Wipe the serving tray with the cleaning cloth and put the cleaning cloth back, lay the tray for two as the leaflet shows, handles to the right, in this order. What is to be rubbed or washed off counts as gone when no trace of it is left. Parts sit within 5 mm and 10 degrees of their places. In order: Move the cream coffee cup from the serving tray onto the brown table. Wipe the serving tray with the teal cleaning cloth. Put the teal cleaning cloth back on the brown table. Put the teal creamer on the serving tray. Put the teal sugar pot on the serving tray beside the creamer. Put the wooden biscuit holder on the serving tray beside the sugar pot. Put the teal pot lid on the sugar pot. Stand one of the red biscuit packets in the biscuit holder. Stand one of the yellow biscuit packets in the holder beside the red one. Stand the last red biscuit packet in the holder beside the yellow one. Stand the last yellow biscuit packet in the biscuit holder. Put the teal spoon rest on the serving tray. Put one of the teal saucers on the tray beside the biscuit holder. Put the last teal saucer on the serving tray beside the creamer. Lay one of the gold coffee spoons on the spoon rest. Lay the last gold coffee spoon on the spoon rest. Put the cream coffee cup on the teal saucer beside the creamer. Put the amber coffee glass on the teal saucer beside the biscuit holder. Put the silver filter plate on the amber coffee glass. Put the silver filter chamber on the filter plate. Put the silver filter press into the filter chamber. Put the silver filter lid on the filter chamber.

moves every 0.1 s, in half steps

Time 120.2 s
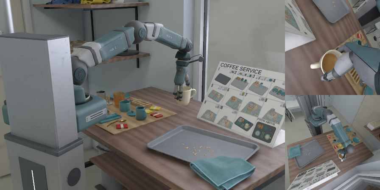C517 R549624654521591537447542426085t515498624i521599626m504596626e490540596

hold
R500500497
R501498499
hold
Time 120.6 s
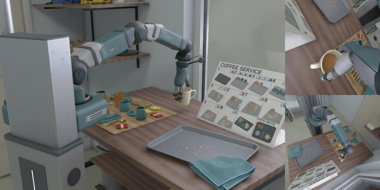C517 R549625653521590537447542426085t515498624i521599626m504596626e490540596

R500498500
hold
hold
R504512501
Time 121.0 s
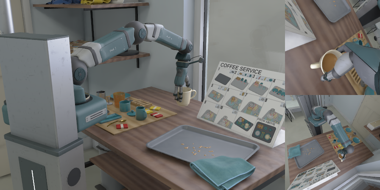C517 R549625653521590537447542426085t515498624i521599626m504596626e490541596

R507526504
R509530505499500501500
R507522507
R504518507
